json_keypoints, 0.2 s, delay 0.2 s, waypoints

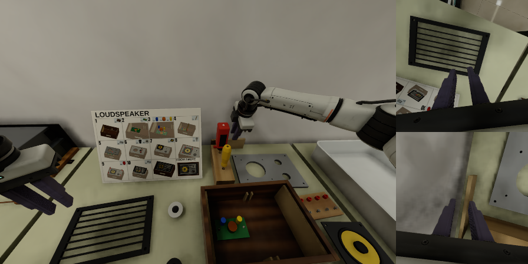R 607 -288 878, 29 -4 -95, -95 13 -30, 28. L 360 300 951, 0 0 -100, -33 95 0, 24. Base. Camera 154 -17 1303, 76 -15 -63, -19 -98 0
{"right": {"points": [571.2, -283.6, 992.6, 629.3, -291.4, 885.1, 583.8, -284.9, 870.8]}, "left": {"points": [359.7, 299.5, 1071.4, 352.3, 320.6, 951.5, 366.8, 278.6, 951.4]}, "base": [0.0, 0.0, 0.000]}

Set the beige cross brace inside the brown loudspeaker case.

{"right": {"points": [570.3, -283.5, 985.2, 628.4, -291.3, 877.8, 582.8, -284.9, 863.5]}, "left": {"points": [359.1, 299.0, 1071.9, 352.4, 320.5, 951.9, 366.5, 278.5, 951.8]}}
